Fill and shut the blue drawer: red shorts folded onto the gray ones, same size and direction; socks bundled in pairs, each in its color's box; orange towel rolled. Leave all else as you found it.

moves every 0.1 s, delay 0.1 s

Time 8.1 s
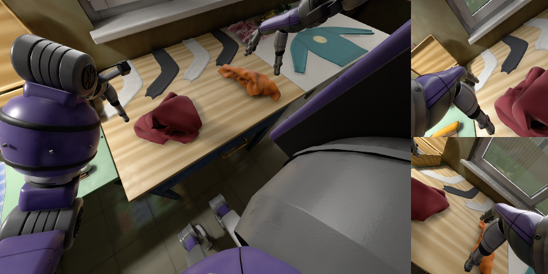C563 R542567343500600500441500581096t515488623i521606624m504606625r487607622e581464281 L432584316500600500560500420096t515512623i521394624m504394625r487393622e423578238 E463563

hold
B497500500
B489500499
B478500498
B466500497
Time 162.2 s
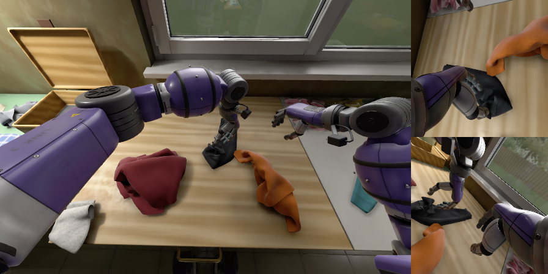C553 R565592321492598516455482588040t515519624i521574626m504574625r488575622e601585232 L514610324455583467434444449045t515483624i521424626m504423626r488423621e452549297 E500553

L498492499507494492500
L498493498507495492500
L497494497507495492500
L497495496507494492500
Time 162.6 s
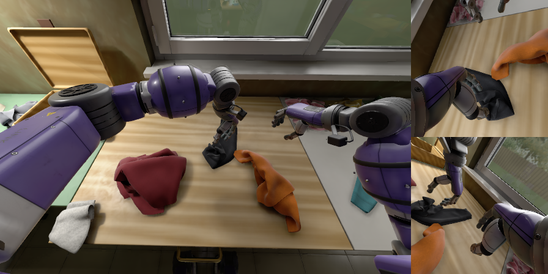C553 R565592321492598516455482588040t515519624i521574626m504574625r488575622e601585232 L514606323468591473433459438045t515483624i521424625m504423626r488423621e442549297 E500553

L497495496507494492500
L496496495507495493500
L495497493508495493500
L494498492507495493500
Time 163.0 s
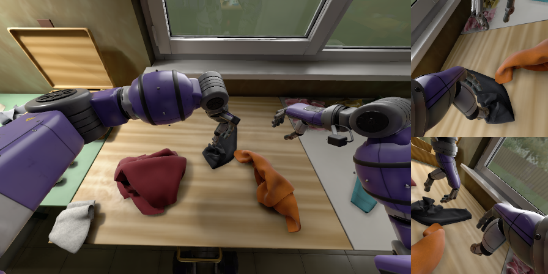C553 R565592321492598516455482588040t515519624i521574626m504574625r488575622e601585232 L513604322481597482435474429045t515483624i521424625m504423626r488423621e433550295 E500553

L493498491507495492500
L494499492506496494500
L496500494504497496500
L498500496
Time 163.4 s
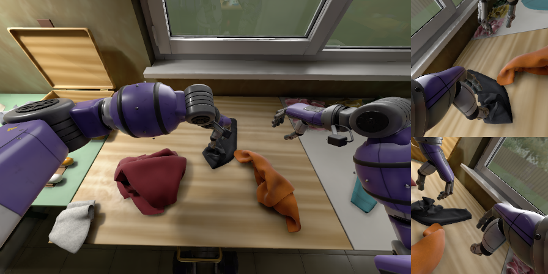C553 R565592321492598516455482588040t515519624i521574626m504574625r488575622e601585232 L511603319493599492438489422045t515483624i521424625m504423626r488423621e424553291 E500553

hold
L500500500500500500500
hold
L499501500t500502500i500498500m500498500r500498500
L496504498502501498500t500503500i500497500r500497500
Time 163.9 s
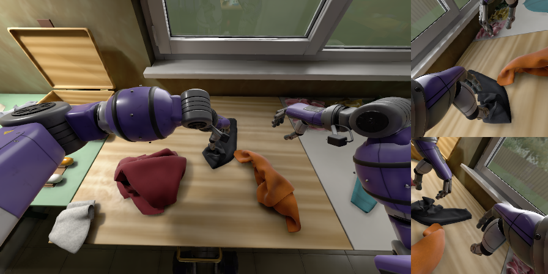C553 R565592321492598516455482588040t515519624i521574626m504574625r488575622e601585232 L510604318495600493439491421045t515483624i521424625m504423626r488423621e423554290 E500553

L492507494505502496500t500502500
L490513492507503494500
L489518492509504493500
L492523493509505493500e479515480
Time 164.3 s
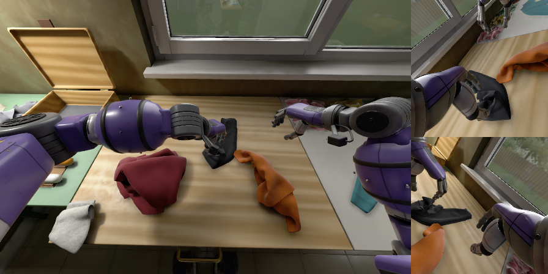C553 R565592321492598516455482588040t515519624i521574626m504574625r488575622e601585232 L507608316502600501436502423050t515485624i521421625m504421626r488420621e417558286 E500553

L495525495508505493500
L497523498505503495500
L498520499503502497500
L500510500501501499500
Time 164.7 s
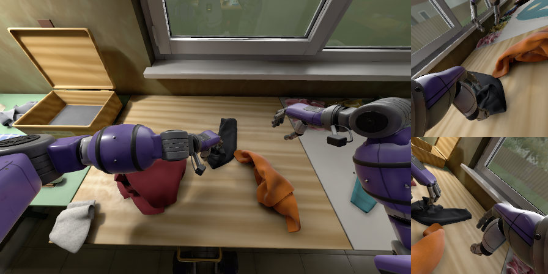C553 R565592321492598516455482588040t515519624i521574626m504574625r488575622e601585232 L505618314510599511432515428050t515485624i521421625m504421626r488420621e410565278 E500553

hold
hold
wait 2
L500506500
L500512500
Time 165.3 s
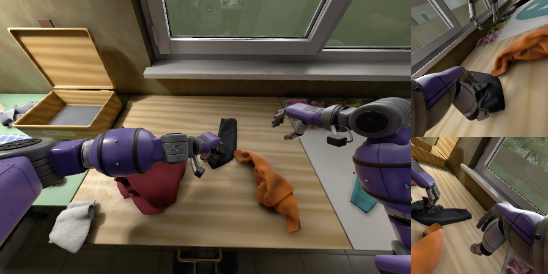C553 R565592321492598516455482588040t515519624i521574626m504574625r488575622e601585232 L505620314511599511432516428050t515485624i521421625m504421626r488420621e409566277 E500553

L500515499
L500513499
L500508500
L500503500
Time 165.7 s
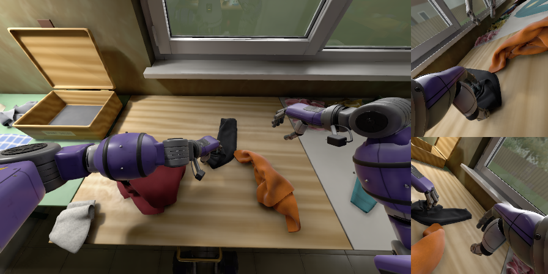C553 R565592321492598516455482588040t515519624i521574626m504574625r488575622e601585232 L505625314511599511432516428050t515485624i521421625m504421626r488420621e410569276 E500553

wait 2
Lt500496500i500504500m500505499r500504500
Lt500494500i500505500m500506500r500505500
Li500505500r500505500
Lt500496500i500505500m500505500r500505500
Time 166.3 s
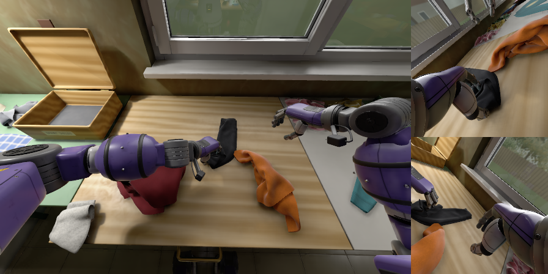C553 R565592321492598516455482588040t515519624i521574626m504574625r488575622e601585232 L505625314511599511432516428044t515483624i521424626m504425625r488423621e410569276 E500553

Lt500496500i500506500m500506500r500505500
Li500506500m500506500r500505500
Lt500496500i500506500m500506500r500505500
Lt500496500i500506500m500506500r500505500
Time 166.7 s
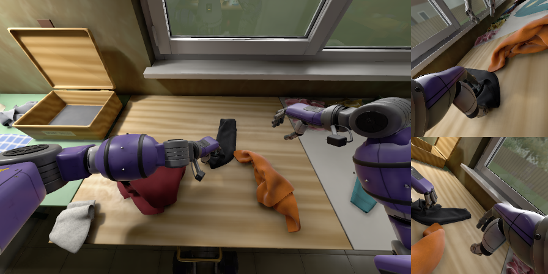C553 R565592321492598516455482588040t515519624i521574626m504574625r488575622e601585232 L505626314511599511432516428033t515478624i521431626m504431626r488429621e410569276 E500553

Lt500496500i500506500m500506500r500505500
Lt500496500i500506500m500506500r500505500
Lt500496500i500506500m500506500r500505500
Lt499495500i500507499m500506499r500505500
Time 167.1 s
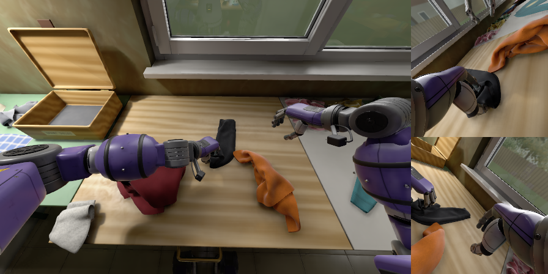C553 R565592321492598516455482588040t515519624i521574626m504574625r488575622e601585232 L505626314511599511432516428022t516474624i521438626m504437626r487435621e410569276 E500553

Lt499495500i500507499m500507499r500505500
Lt499495500i500506500m500506500r500505500
Lt500494500i500505500m501506500r500505500
Lt500493499i500507499m501507499r500505500
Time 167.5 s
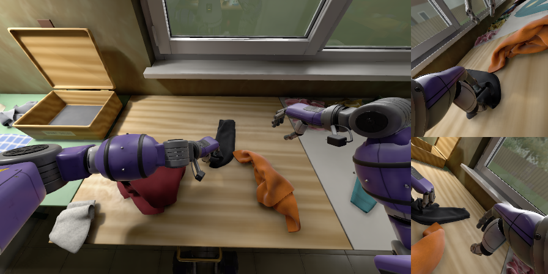C553 R565592321492598516455482588040t515519624i521574626m504574625r488575622e601585232 L505625314511599511432516428012t515471625i521444626m503443626r487441622e410569276 E500553

Li500508498m500508498r500506500
Lt499495499m500503499r500506500
Lt500489497i499505498m500504498r500508499
Lt500483495i498508497m501505497
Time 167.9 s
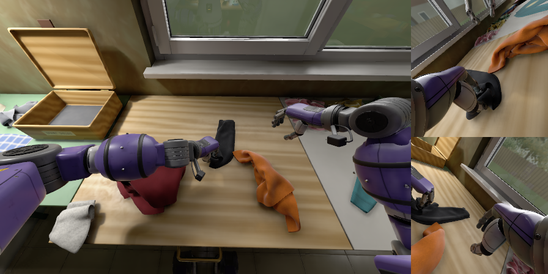C553 R565592321492598516455482588040t515519624i521574626m504574625r488575622e601585232 L505625314511599511432516429008t516471626i522448626m504447626r487447622e410569276 E500553

Lt501479494i498510496m501506497
hold
hold
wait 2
L494499496499499501500
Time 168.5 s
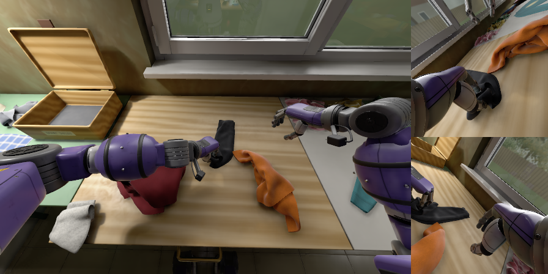C553 R565592321492598516455482588040t515519624i521574626m504574625r488575622e601585232 L505625314511599511432516429006t516468625i521447626m504447626r487452622e410569276 E500553

L488495493498497501500
L485492491498496502500
L486490490498496502500e490492498
L491489494496495503500
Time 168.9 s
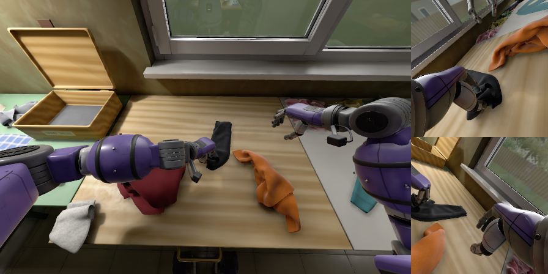C553 R565592321492598516455482588040t515519624i521574626m504574625r488575622e601585232 L501623311509599510434513426005t516468625i521447626m504447626r487452622e407568274 E500553

L496490498495495504500
L500490501494496504500
L500490501493496505500
L500491501494496505500
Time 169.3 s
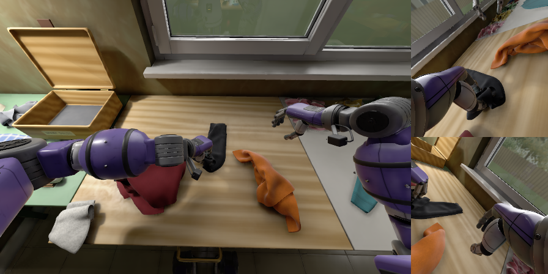C553 R565592321492598516455482588040t515519624i521574626m504574625r488575622e601585232 L498619310503600503439505421005t516468625i521447626m504447626r487452622e407564277 E500553

L500492501494495505500
L501493501493495505500
L501494502493496505500
L501495502494496504500
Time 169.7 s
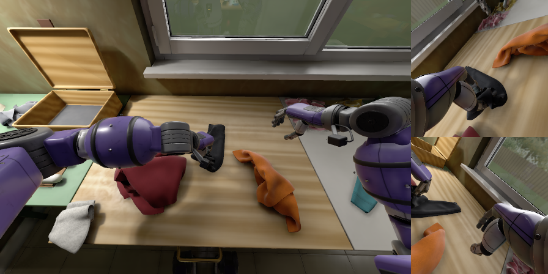C553 R565592321492598516455482588040t515519624i521574626m504574625r488575622e601585232 L498615310496600493445492417005t515468625i521448626m504447626r487453622e411562281 E500553

L501496503494496504500
L503498505493496504500
L506499508493496504500
L508498510493496504500
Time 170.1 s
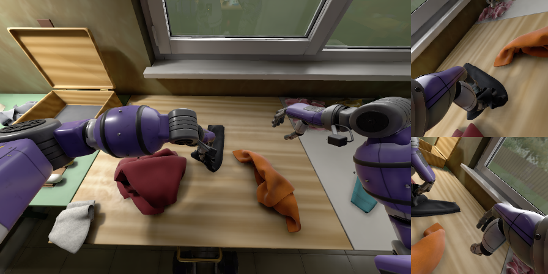C553 R565592321492598516455482588040t515519624i521574626m504574625r488575622e601585232 L498614311491598483451481415005t515468625i521448626m504447626r487453622e416560285 E500553

L509498512493496503500
L509499513493496503500e519493511
L509499515493496504500
L509500515493496504500
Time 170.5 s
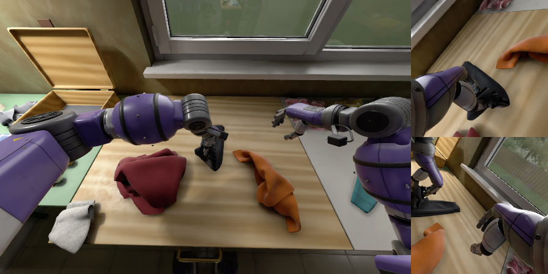C553 R565592321492598516455482588040t515519624i521574626m504574625r488575622e601585232 L502613315487595472457469415005t515468625i521448626m504448626r487453622e424558290 E500553

L509501514493496504500i499511496
L508502513493496503500
L508503513493496503500m500506497
L508505513493496503500
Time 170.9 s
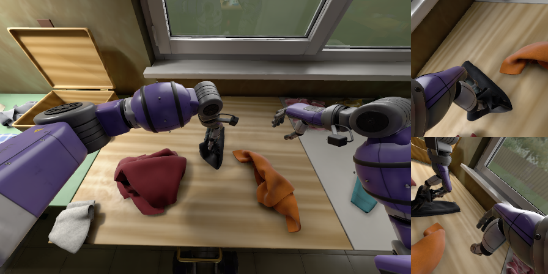C553 R565592321492598516455482588040t515519624i521574626m504574625r488575622e601585232 L506613321483590460465457417005t515468625i522448626m504448626r487453622e434556293 E500553

L508508513493496503500
L507511513494497502500
L508512513494497502500
L506510511495497502500
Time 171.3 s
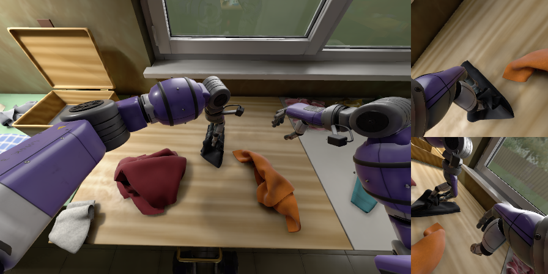C553 R565592321492598516455482588040t515519624i521574626m504574625r488575622e601585232 L509616326482585450471447420005t515468625i522449626m504448625r487453621e444556295 E500553

L505507507496497502500
L502504504
hold
hold
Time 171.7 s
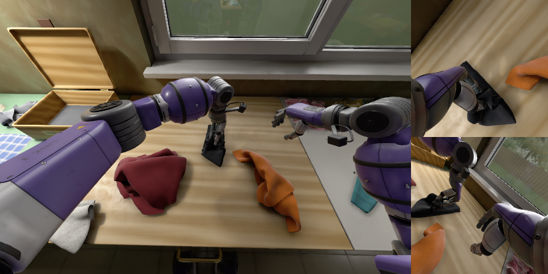C553 R565592321492598516455482588040t515519624i521574626m504574625r488575622e601585232 L511619329482581444476441423005t515468625i522449626m504448625r487453621e452557295 E500553

hold
L501499501m500505498r501500500
L501498502t501488496i499503498m500499499r500494501
L501497503t500500498i500490500m500488500r500487501
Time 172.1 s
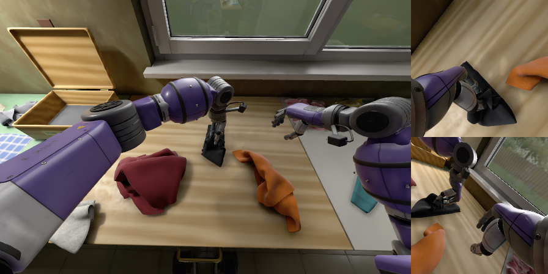C553 R565592321492598516455482588040t515519624i521574626m504574625r488575622e601585232 L511619330482581444476441423005t515468625i522449626m504448626r488452622e452557295 E500553

L501498503t500509499i499483500m500487500r499478500
L501498503t500512500i500482500m500484500r501485500
L501498503i500488499r501492499
Lt500504500i500495499m500495500r500495499
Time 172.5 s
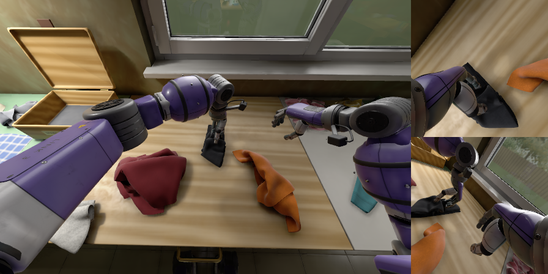C553 R565592321492598516455482588040t515519624i521574626m504574625r488575622e601585232 L512618331482581444476441423031t515477624i521430626m504431625r488432622e453556295 E500553

Li500499500
L500499500t500499500r500497500
hold
hold
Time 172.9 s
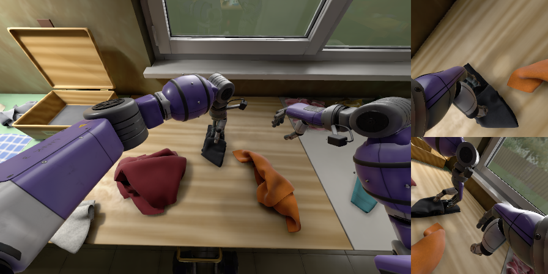C553 R565592321492598516455482588040t515519624i521574626m504574625r488575622e601585232 L512618331482581444476441423036t515478624i521428626m504428625r488428621e454556295 E500553

hold
L501492503502500499500t500506500i500495500m500494500r500495500
L502484506505500498500t500508500i500493500m500492500r500493500
L502482506508500497500r500494500
L501484503510500497500
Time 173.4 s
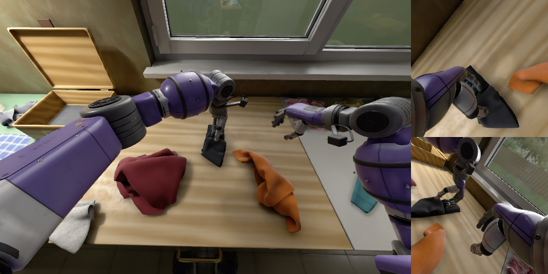C553 R565592321492598516455482588040t515519624i521574626m504574625r488575622e601585232 L512614333483583447475445421044t515483624i521423626m504423625r488423621e452554296 E500553

L500487501511501497500e481494501
L499492499510501497500
L499494497510500496500
L499495495510500496500
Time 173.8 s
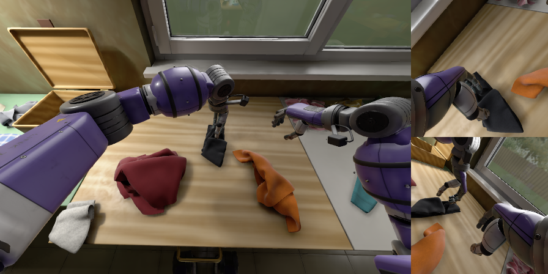C553 R565592321492598516455482588040t515519624i521574626m504574625r488575622e601585232 L513609334487591461472459413050t515486624i521421626m504420625r488420621e445552296 E500553

L499496494510501496500
L498497493510501497500
L497497492510501497500
L497497490510501497500
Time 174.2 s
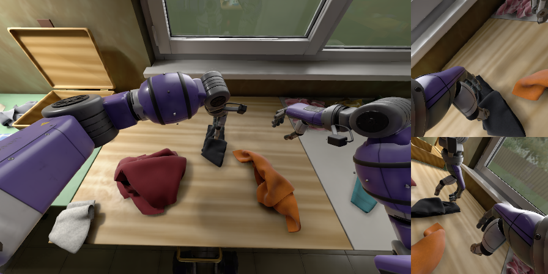C553 R565592321492598516455482588040t515519624i521574626m504574625r488575622e601585232 L512607332492597476469475408050t515486624i521421626m504420625r488420621e437554295 E500553

L497498488510500497500
L496499485510500496500
L495499482510501496500e483504493
L495499481510501497500
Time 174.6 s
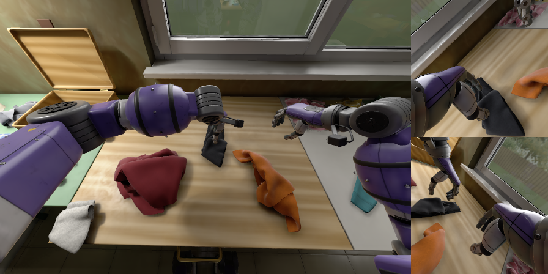C553 R565592321492598516455482588040t515519624i521574626m504574625r488575622e601585232 L511606327497600492467491406050t515486624i521421626m504420625r488420621e429556292 E500553

L495500483508500498500
L496500486505500498500
L498500492503500499500
hold
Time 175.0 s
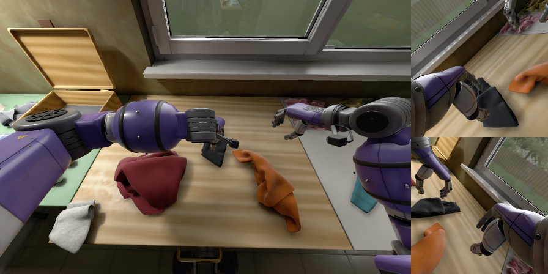C553 R565592321492598516455482588040t515519624i521574626m504574625r488575622e601585232 L509606321502600504467505406050t515486624i521421626m504420625r488420621e424558289 E500553

hold
hold
L499503494501501499500t500495500i500505500m500505500r500505500
L498508487503502498500i500503500m500502500
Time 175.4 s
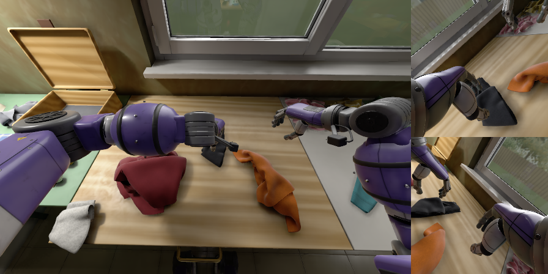C553 R565592321492598516455482588040t515519624i521574626m504574625r488575622e601585232 L509606320502600505467505406050t515486624i521421626m504420625r488420621e424559289 E500553

L497513484506503498500t500498500m500502500r500501500
L498517484507503498500t500498500i500502500m500501500r500501500
L499519488505503498500t500493499i500505499m500503499e494512491
L499520494504502499500t500499500i500502500m500501500e496509493
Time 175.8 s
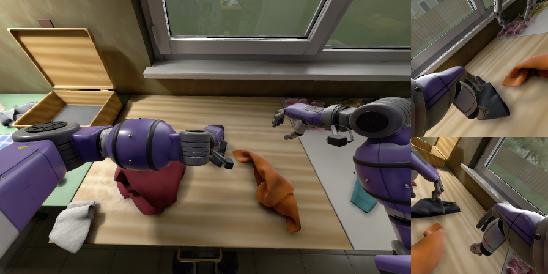C553 R565592321492598516455482588040t515519624i521574626m504574625r488575622e601585232 L508611314505599512463514408043t515482624i521424626m504424625r488424621e420564285 E500553

L499518498i500499500m500501500
L500513500
L500508500i500499500
hold
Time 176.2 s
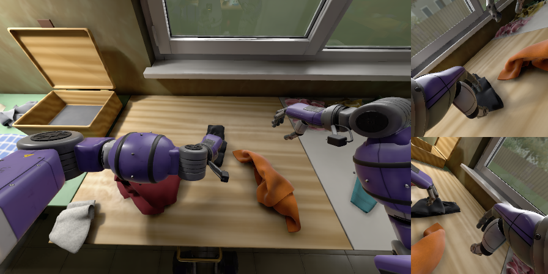C553 R565592321492598516455482588040t515519624i521574626m504574625r488575622e601585232 L508619313506599516462517409040t515480624i521426625m504425625r488425621e419567283 E500553

hold
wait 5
L500505500
L500512500
L501515500
